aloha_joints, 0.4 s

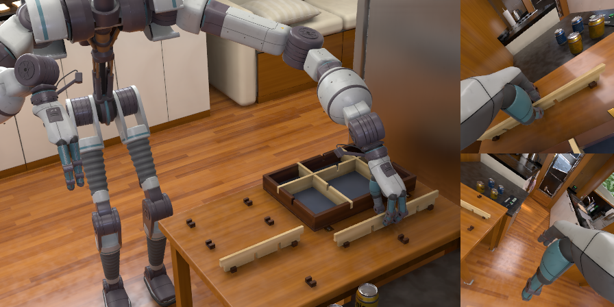R joints 72 56 -33 128 -128 96 -131, 642 -261 281, 0 0 -100, 100 0 0, 119, tips 21 -14 152, 30 130 154, 6 130 155. L joints 87 54 -71 66 61 -42 25, 906 530 34, 5 1 -100, -99 -12 -5, 5, tips 22 -42 153, 30 -67 154, 6 -68 154. Torso joints 465. Base. Camera 2075 -434 1123, -79 34 -51, 41 91 -3
[1.521, 0.940, -1.244, 1.145, 1.058, -0.739, 0.442, 0.04, 0.022, -0.042, 0.153, 0.030, -0.067, 0.154, 0.006, -0.068, 0.154, 1.256, 0.982, -0.584, 2.236, -2.239, 1.670, -2.282, 1.00, 0.021, -0.014, 0.152, 0.030, 0.130, 0.154, 0.006, 0.130, 0.155, 0.465, 0.000, 0.000, 0.000]

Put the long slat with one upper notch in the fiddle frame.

[1.552, 0.965, -1.222, 1.191, 1.064, -0.799, 0.441, 0.00, 0.024, -0.058, 0.148, 0.029, -0.058, 0.151, 0.006, -0.062, 0.152, 1.255, 0.983, -0.583, 2.237, -2.238, 1.670, -2.282, 1.00, 0.021, -0.014, 0.152, 0.030, 0.130, 0.154, 0.006, 0.130, 0.155, 0.465, 0.000, 0.000, 0.000]
